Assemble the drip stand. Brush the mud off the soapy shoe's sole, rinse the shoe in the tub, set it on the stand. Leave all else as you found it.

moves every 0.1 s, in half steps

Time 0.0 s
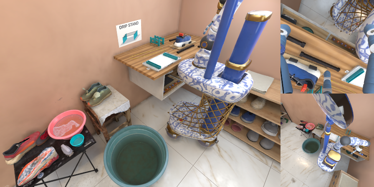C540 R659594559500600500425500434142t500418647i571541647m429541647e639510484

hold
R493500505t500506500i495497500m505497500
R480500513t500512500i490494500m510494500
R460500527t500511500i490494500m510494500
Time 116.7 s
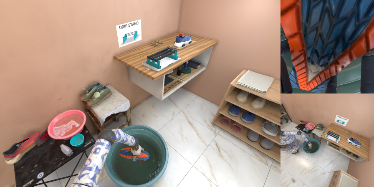C540 R482790393505599512535487593056t500447646i523520644m493523642e446660354

R495402505491500505500
R495404507491500505500
R493402509491500505500
R490402511492500503500
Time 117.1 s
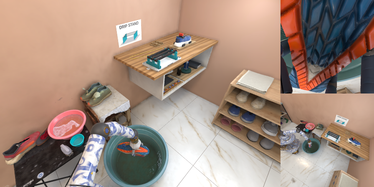C540 R481770394502600507535493593056t500447646i523520644m493523642e441645353

R490404513492500503500
R490408515492500503500
R492424511492500503500e477470495
R493444507493500503500
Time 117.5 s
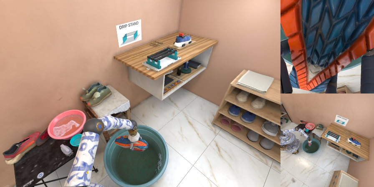C540 R479754397501600502535497594056t500447646i523520644m493523642e435635352

R495470503
hold
hold
hold
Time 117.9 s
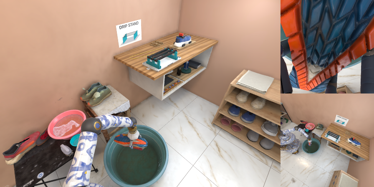C540 R479749397500600500535500594056t500447646i523520644m493523642e434634351

hold
hold
B500499501
B499496503
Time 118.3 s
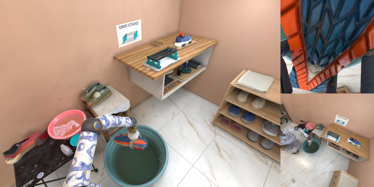C540 R479749397500600500535500594056t500447646i523520644m493523642e434634351

B499493506
B498490509
B498487513
B497484515
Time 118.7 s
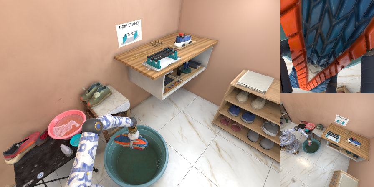C540 R479749397500600500532500595056t500447646i523520644m493523642e436634350

B497481518
B496477521
B495474524
B495471526
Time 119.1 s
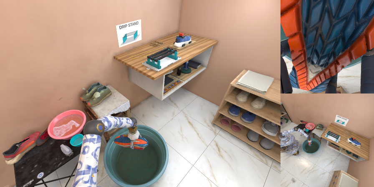C540 R479749397500600500527500596056t500447646i523520644m493523642e439634347

B495469529
B495466531
B494463534
B494460537
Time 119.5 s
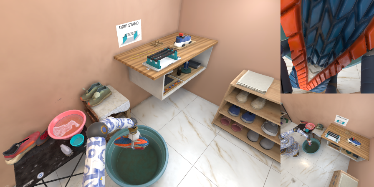C540 R480749396500600500518500598056t500447646i523520644m493523642e444634344

B493458540
B493455541
B493453543
B493450545
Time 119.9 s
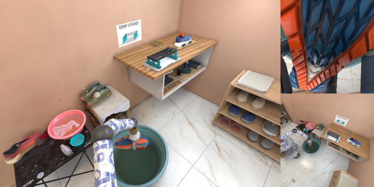C540 R480749396500600500508500600056t500447646i523520644m493523642e451634339

B492448548
B492446550
B492444552
B492442554
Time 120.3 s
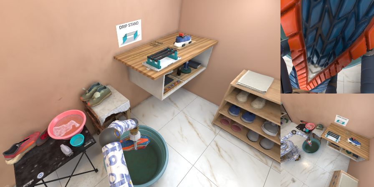C540 R481749396500600500492500600056t500447646i523520644m493523642e461634335

B492440555
B492438557
B491437558
B491435560
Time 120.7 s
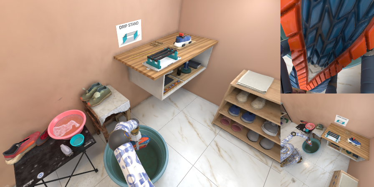C540 R483749395500600500476500597056t500447646i523520644m493523642e472634332

B491434561
B491432562
B491432562
B491431564
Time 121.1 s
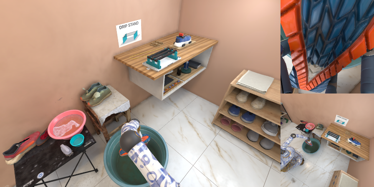C540 R484749395500600500461500592056t500447646i523520644m493523642e485634332

B491430565
B491430565
B491429565
B491429565
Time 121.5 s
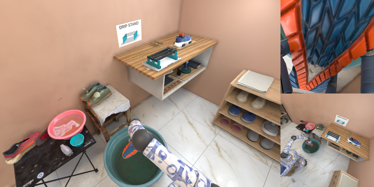C540 R485749395500600500443500582056t500447646i523520644m493523642e498634333

B490428565
B490428566
B491429566
B491429566
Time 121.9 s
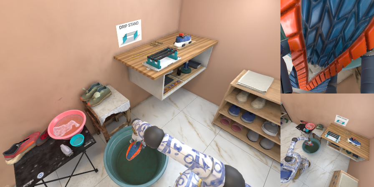C540 R487749396500600500428500569056t500447646i523520644m493523642e511634337

B491429565
B491429565
B491430564
B491432563
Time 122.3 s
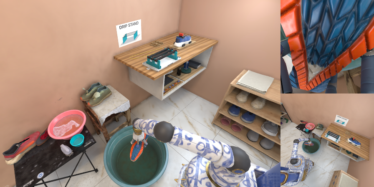C540 R488749397500600500418500557056t500447646i523520644m493523642e523634343

B491432562
B491433562
B491434561
B491436559
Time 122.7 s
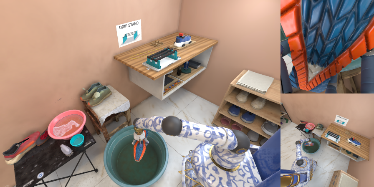C540 R489749397500600500408500539056t500447646i523520644m493523642e533634351

B491437557
B491439556
B492441555
B492443553
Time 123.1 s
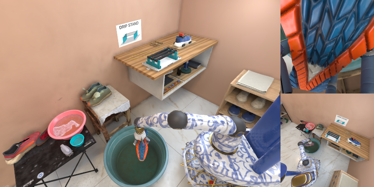C540 R490749398500600500403500523056t500447646i523520644m493523642e541634360

B492445551
B492446549
B493449547
B493451545
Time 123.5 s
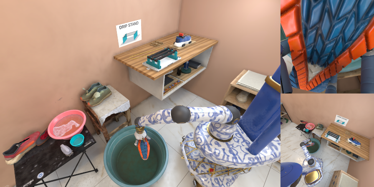C540 R491749399500600500401500511056t500447646i523520644m493523642e546634369

B493454543
B493456541
B494458538
B494461536
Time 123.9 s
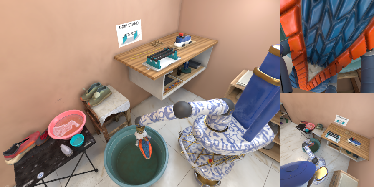C540 R491749400500600500400500497056t500447646i523520644m493523642e550634376

B494464533
B494467531
B495470528
B496473525
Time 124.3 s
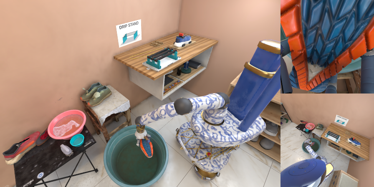C540 R491749401500600500401500488056t500447646i523520644m493523642e552634383

B496476522
B496478520
B497481517
B497485514
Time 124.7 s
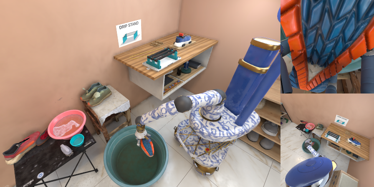C540 R491749401500600500401500483056t500447646i523520644m493523642e553634387

B498489511
B498492508
B499494505
hold
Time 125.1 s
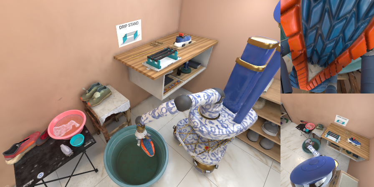C540 R491749402500600500402500480056t500447646i523520644m493523642e554634388

hold
hold
hold
R500492500
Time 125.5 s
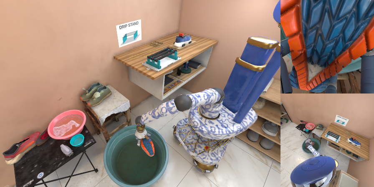C540 R491749402500600500402500480056t500447646i523520644m493523642e554634389

R500480500e500482500
R500468500e500468500
R500456500e500458500
R500448500e502452500
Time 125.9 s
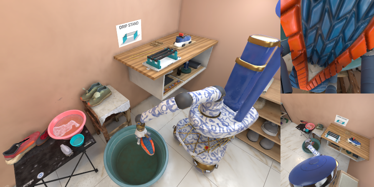C540 R491743402500600500402500480056t500447646i523520644m493523642e554628388

R500442500e502448500
R500446502e502450500
R502452502e500454500
R502456500e500454500
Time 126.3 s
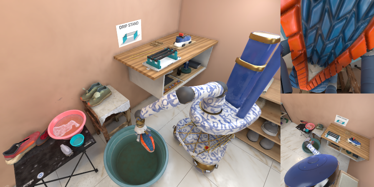C540 R491732402500600500402500480056t500447646i523520644m493523642e554618388

R500452500e500452502
R500452500e500452502
R500452500e500454500
R500452500e500454500
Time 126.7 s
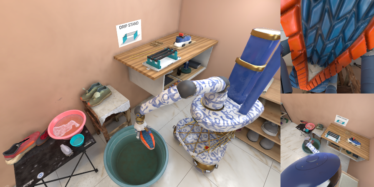C540 R491723402500600500402500480056t500447646i523520644m493523642e554608388

R500452500e500454500
R500454500e500454500
R500454500e500454500
R500452500e500454500
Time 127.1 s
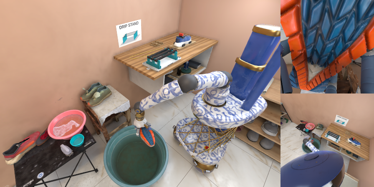C540 R491714402500600500402500480056t500447646i523520644m493523642e554599388

R500458500e500458500
R500470500e498468502
R500484500
hold
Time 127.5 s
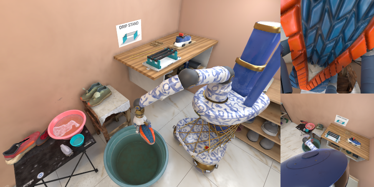C540 R491708402500600500402500480056t500447646i523520644m493523642e554593389

hold
hold
hold
R502482500500502500500
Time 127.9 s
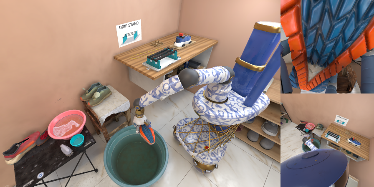C540 R491707402500600500402500480056t500447646i523520644m493523642e554593389

R502462500500504500500
R500432500502510498500
R500408500505514497500
R500392498505514497500
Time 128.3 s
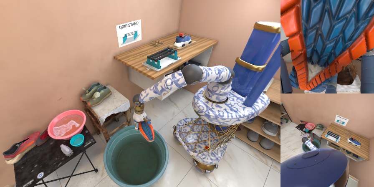C540 R491695402500600501401500486056t500447646i523520644m493523642e557585388

R500384500504516499500
R500382500504516499500e533450493
R500382500505516497500e531456494
R500384500505516497500e526462500
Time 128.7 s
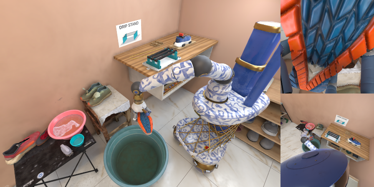C540 R491674402501600504400501496056t500447646i523520644m493523642e564574387

R500384500503516496500e523464505
R500384500503516496500
R500384500505516497500
R500384500505516497500
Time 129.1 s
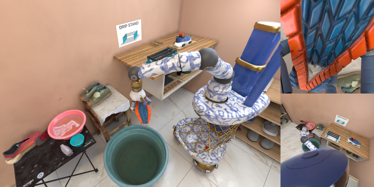C540 R491648402504600507400503509056t500447646i523520644m493523642e569567388

R502384502504516499500
R503384507504516499500
R504386513505518497500
R508392525505516497500e497488522
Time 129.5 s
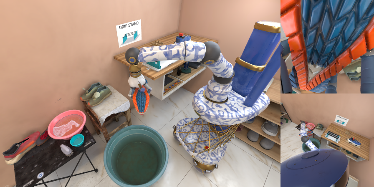C540 R492624403506599510402503521056t500447646i523520644m493523642e570562392

R514398540503516496500e500486526
R524410558502516498500e506478529
R528426575504516499500e510474532
R536446588505516497500
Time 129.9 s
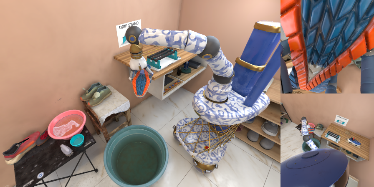C540 R496605414508599512405503532056t500447646i523520644m493523642e572558398

R539462596505516497500
R540478603505516497500
R541488607505516497500
R541496607505516497500
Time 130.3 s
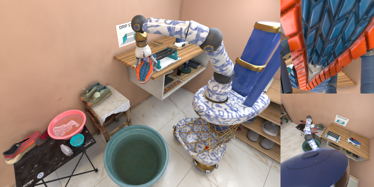C540 R503600432510599513409504542056t500447646i523520644m493523642e575552404

R541496607504516499500
R541498607504516499500
R541498607504518499500e498494526
R541498607505516497500e494500527
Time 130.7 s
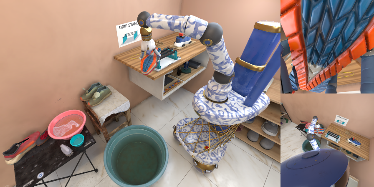C540 R513600458514598515416504554056t500447646i523520644m493523642e576549410

R542498605507516497500
R541498607506516499500
R541498607504516499500
R541498607504516499500
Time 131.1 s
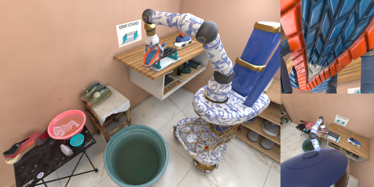C540 R522600480517597516422503563056t500447646i523520644m493523642e574549418

R541498607505516497500
R541498607506516499500
R541498607506516499500
R540496603504516499500
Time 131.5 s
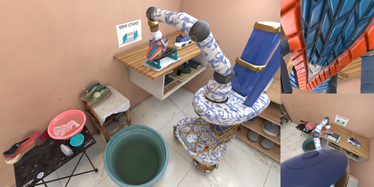C540 R530600502520597517430502572056t500447646i523520644m493523642e570551430

R535498594504514499500e478524557
R526500570504510499500
R518498543504508499500
R509496520
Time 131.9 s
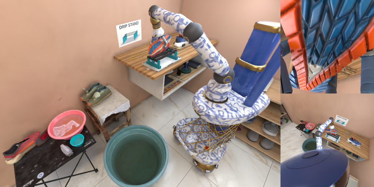C540 R536600518522596517437501578056t500447646i523520644m493523642e567555439

R503498507
hold
hold
R501498506
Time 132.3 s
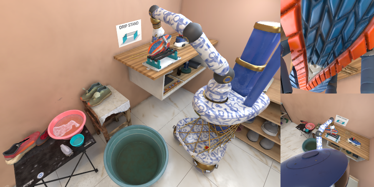C540 R537600519523596518437500578056t500447646i523520644m493523642e567555440

R504498517502500500500
R508500531504502501500
R510502540506502501500
R511504548506502499500
